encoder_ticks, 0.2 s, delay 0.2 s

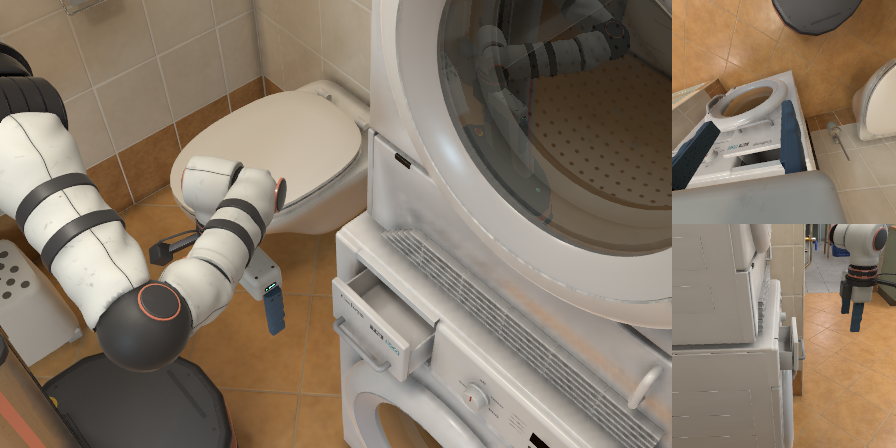R joints -28 75 126 -119 76 -144, 244 -248 897, 0 0 -100, 0 100 0, 96. Torso joints 840. Camera -31 -830 1776, 40 49 -77, 76 -65 -2
1725,2896,3485,693,2911,410,96,840

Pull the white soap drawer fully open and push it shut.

1721,2883,3477,680,2893,424,96,839
